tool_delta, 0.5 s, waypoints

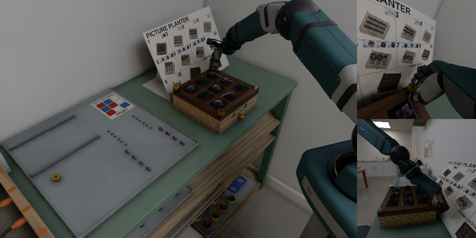R 146 624 1097, -31 95 5, 16 0 99, 20, tips 11 29 124, 24 66 125, 6 62 124. Base. Camera 730, -1 65 76, 100 1 0

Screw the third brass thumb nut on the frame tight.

R501500501500500500510t504495501i500503501m501507501
